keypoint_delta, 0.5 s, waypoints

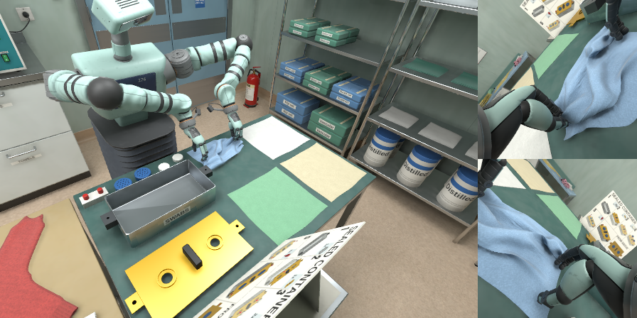R -118 654 790, 1 100 -1, 64 -1 -77, 56, tips 13 5 105, 18 73 105, 3 73 105. L 24 656 909, 0 100 -1, -64 1 77, 0, tips 12 -31 105, 15 -42 105, 3 -41 106. Base. Camera 1517, 4 65 76, 100 -6 0

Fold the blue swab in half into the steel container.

R500510501t500500500i500500500m500500500 Lt502482493i501512495m500505497 B500500500
